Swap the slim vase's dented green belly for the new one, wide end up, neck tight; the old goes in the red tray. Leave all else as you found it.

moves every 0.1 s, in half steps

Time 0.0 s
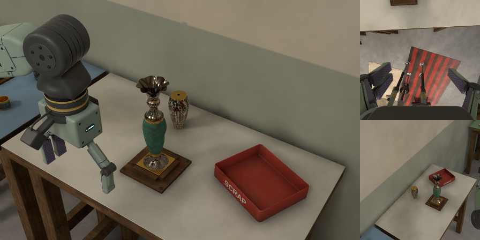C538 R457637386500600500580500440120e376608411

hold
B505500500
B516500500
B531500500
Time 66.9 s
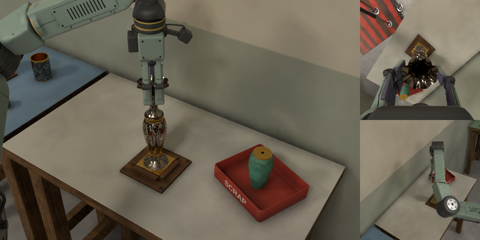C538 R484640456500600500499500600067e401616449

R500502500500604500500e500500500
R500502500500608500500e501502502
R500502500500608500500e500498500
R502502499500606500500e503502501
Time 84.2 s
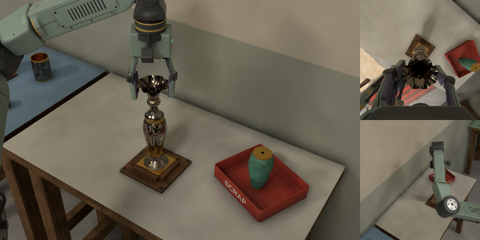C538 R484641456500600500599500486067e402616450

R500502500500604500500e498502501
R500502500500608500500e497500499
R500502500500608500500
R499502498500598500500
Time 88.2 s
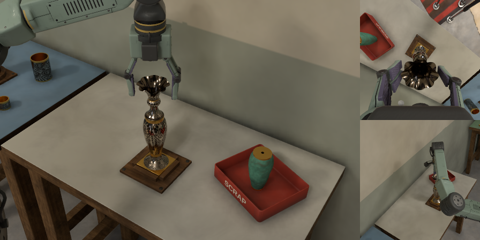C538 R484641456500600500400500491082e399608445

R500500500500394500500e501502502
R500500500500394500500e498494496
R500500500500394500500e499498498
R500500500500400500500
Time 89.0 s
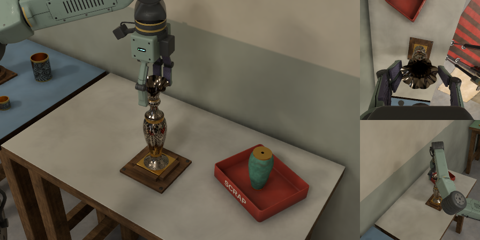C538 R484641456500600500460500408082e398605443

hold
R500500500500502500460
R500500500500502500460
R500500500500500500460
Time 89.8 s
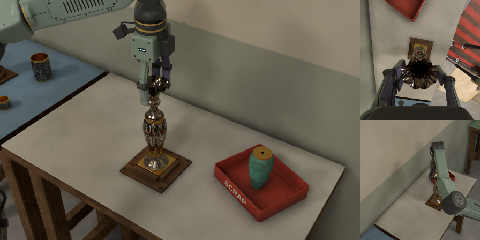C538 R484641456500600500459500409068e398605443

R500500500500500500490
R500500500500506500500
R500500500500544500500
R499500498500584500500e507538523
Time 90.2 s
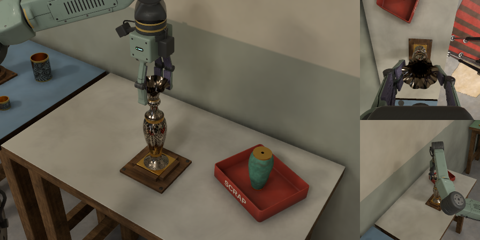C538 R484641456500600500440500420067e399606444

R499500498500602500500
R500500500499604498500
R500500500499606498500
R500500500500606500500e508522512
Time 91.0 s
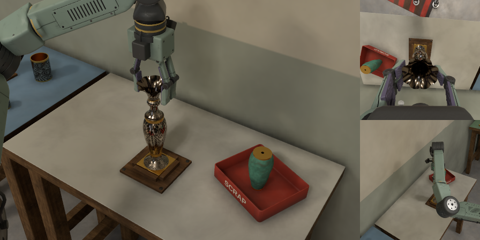C538 R484641456500600500419500559067e401616450

R500500500500606500500e500502500
R499500498500606500500e500500500
R500500500500608500500e501502502
R500500500500606500500e500498500
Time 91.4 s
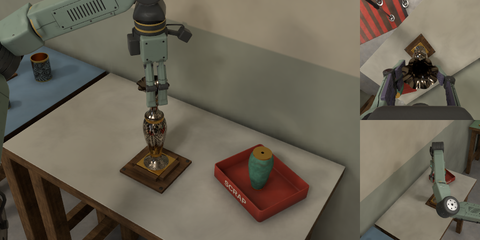C538 R484641456500600500484500599067e401616450

R500500500500606500500e501502502
R499500498500606500500e499498498
R500500500500608500500e502500499
R500500500500608500500e500500500
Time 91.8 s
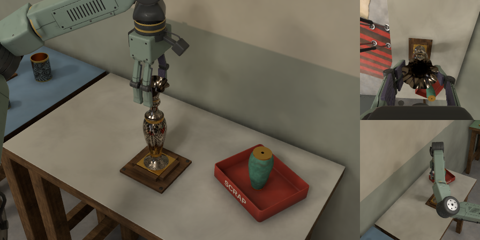C538 R484641456500600500559500581067e401616450

R500500500500608500500e501502502
R499500498500604500500e500498500
R499500498500608500500e500500500
R500500500500608500500e499498498
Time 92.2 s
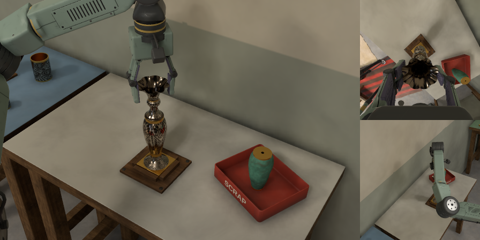C538 R484641456500600500599500516067e401616450

R500500500500606500500e503500501
R500500500500606500500e500498500
R500500500500608500500e500500500
R500500500500608500500e499498498
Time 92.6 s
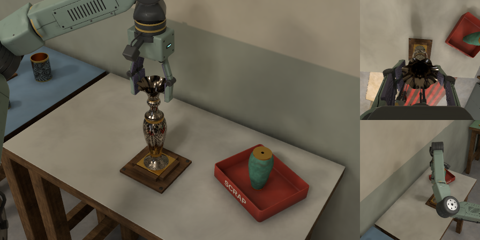C538 R484641456500600500581500441067e401616450

R499500498500606500500e500502500
R499500498500600500500
R500500500500562500500
R500500500500524500500
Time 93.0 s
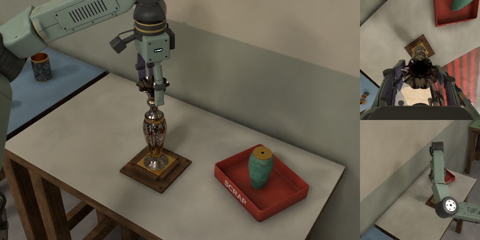C538 R484641456500600500536500407067e402618451

hold
hold
R500500500500498500515
hold
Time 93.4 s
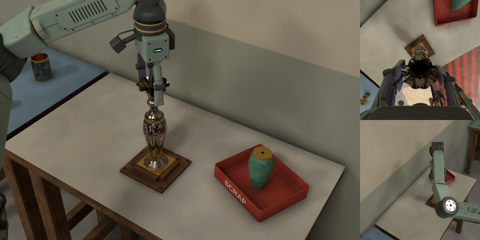C538 R484641456500600500536500407070e402619451

R500500500500500500500
hold
hold
hold
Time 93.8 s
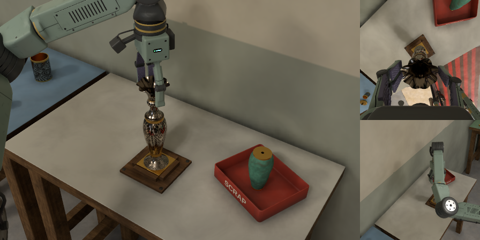C538 R484641456500600500536500407082e402619451

R500500500500492500500
R500500500500456500500
R500498500500418500500
R500498500500398500500e483460479
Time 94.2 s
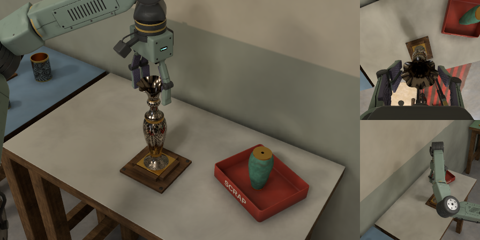C538 R484641456500600500570500428082e401616449

R500500500500394500500
R500500500500392500500
R500500500500394500500e491478486
R500500500500396500500e494488492
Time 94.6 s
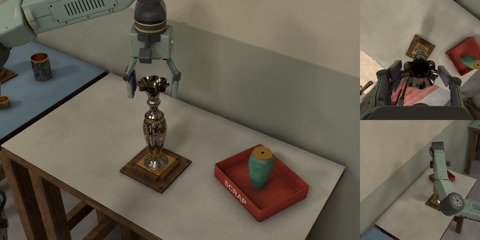C538 R484641456500600500600500499082e399608445

R500500500500394500500e496496497
R500500500502394499500e496496497
R500500500502394499500e499504503
R500500500500394500500e501504502
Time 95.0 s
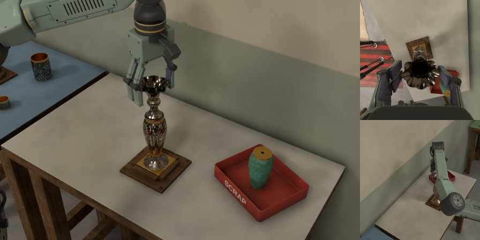C538 R484641456500600501578500563082e399608445

R500500500499394498500e501504502
R500500500500396500500e498496496
R500500500500394500500e499498498
R500500500500394500500e501502502
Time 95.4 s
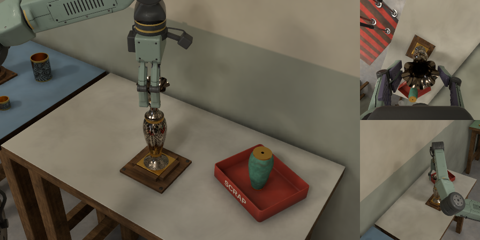C538 R484641456500600500501500600082e399607445

R500500500500394500500e500500500
R500500500500392500500e502504504
R500500500500394500500e501502502
R500500500500394500500e501504502
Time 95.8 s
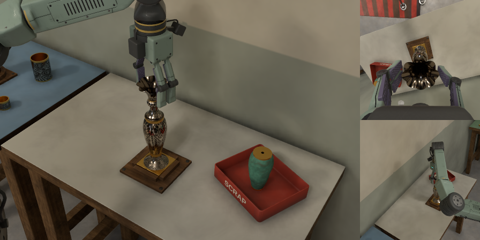C538 R484641456500600500429500571082e399608445

R500500500500404500500
R500500500500438500500
hold
hold
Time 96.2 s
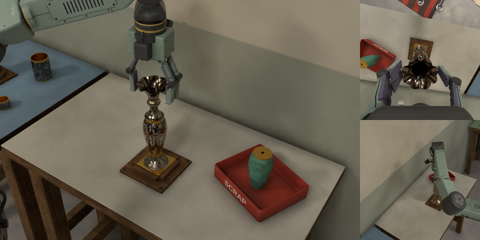C538 R484641456500600500409500541082e398606444

hold
R500500500500500500460
R500500500500500500460
R500500500500500500460
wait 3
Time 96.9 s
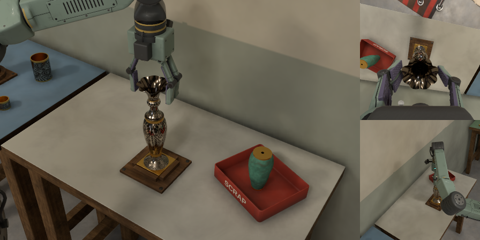C538 R484641456500600500409500540078e398606444

R500500500500500500460
R500500500500500500460
R500500500500500500460
R500500500500500500490
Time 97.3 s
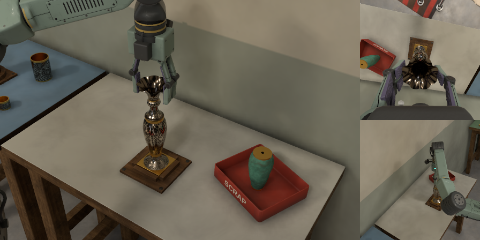C538 R484641456500600500409500540068e398606444

R500500500500500500490
R500500500500500500490
R500500500500522500500
R500500500500562500500
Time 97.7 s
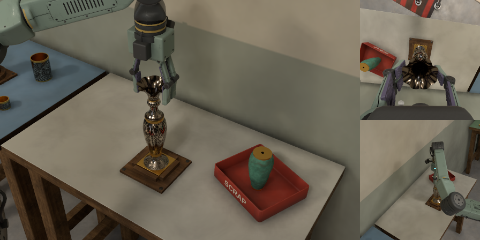C538 R484641456500600500414500551067e398607444

R500500500500590500500
R500500500500600500500
R500500500500602500500
R500500500500600500500
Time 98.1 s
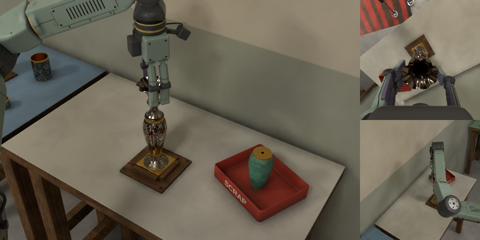C538 R484641456500600500470500595067e400614448

R502500499500602500500e506514508
R502500499500602500500e502506504
R500500500500602500500e497496499
R500500500500600500500
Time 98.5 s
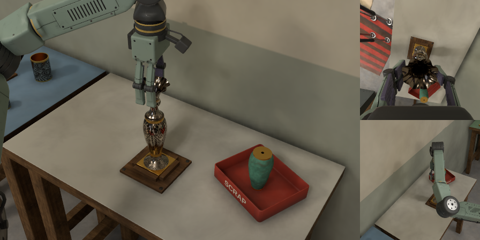C538 R484641456500600500544500590067e401616450

R499500498500600500500e500500500
R502500499500602500500e502500499
R499500498500604500500e498494496
R500500500500602500500e500502500
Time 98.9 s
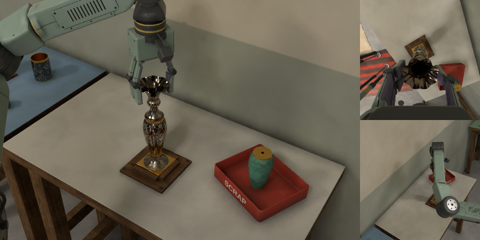C538 R484641456500600500593500536067e401616450

R500500500500600500500e499496498
R502500499500602500500e503500501
R499500498500600500500e499494498
R499500498500598500500e500498500
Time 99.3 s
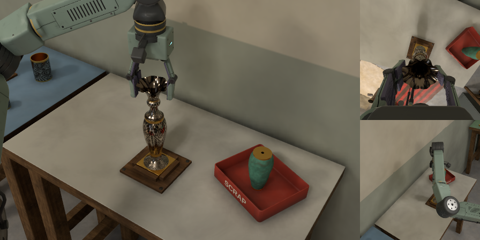C538 R484641456500600500593500463067e401616450

R499500498500592500500e501504502
R500500500500584500500e501496497
R500500500500574500500
R500500500500560500500
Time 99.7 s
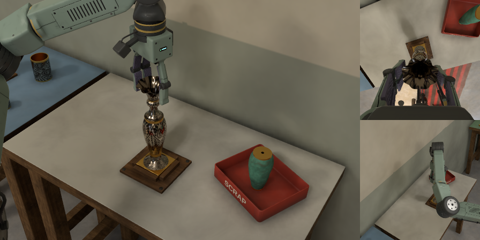C538 R484641456500600500558500418067e401616449

R500500500500546500500
R499500498500532500500
R499500498500522500500
hold
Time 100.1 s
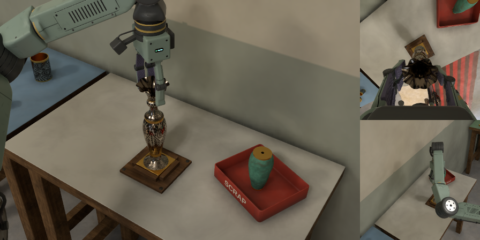C538 R484641456500600500543500410067e402619451

R500500500500508500500
hold
hold
R500500500500506500522
hold
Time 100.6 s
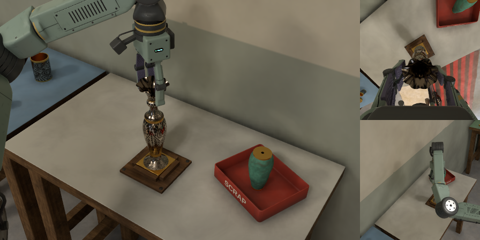C538 R484641456500600500542500409069e402619451

hold
hold
hold
hold
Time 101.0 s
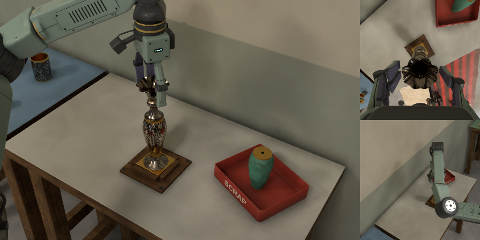C538 R484641456500600500540500408090e402619451

R500484500500500500530
R500456500
R490440485e498460483
R469444459e473454475
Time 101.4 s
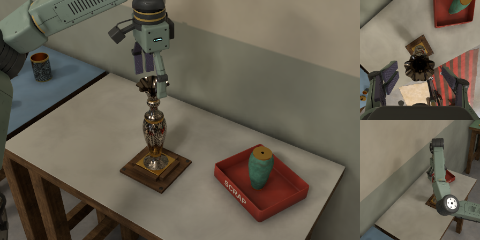C538 R483634455500600500540500408103e403614449

R448456438e449462473
R438470426e440476476
R441484428e445488482
R453492445e461496488
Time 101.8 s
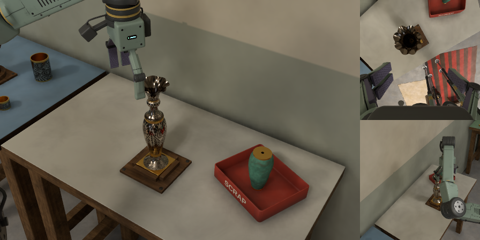C538 R472627441501600501540501408119e392608444

R473496466e479498493
R489500487
hold
hold
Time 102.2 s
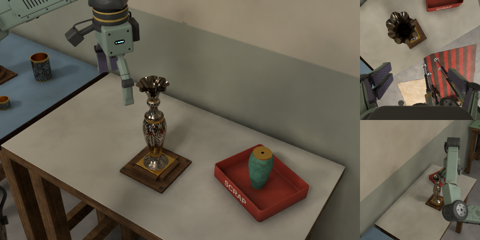C538 R468626436500600500540500408119e389608443

R500500500
hold
hold
hold
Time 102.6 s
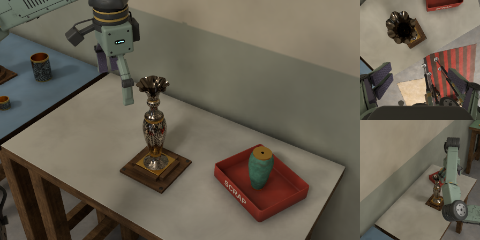C538 R468626436500600500540500408120e389608443

hold
hold
hold
hold
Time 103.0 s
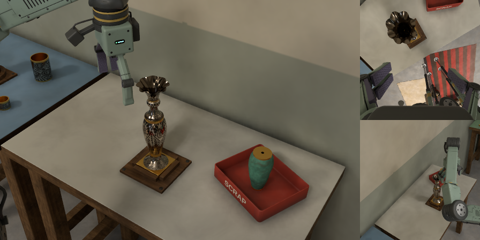C538 R468626436500600500540500408119e389608443

done
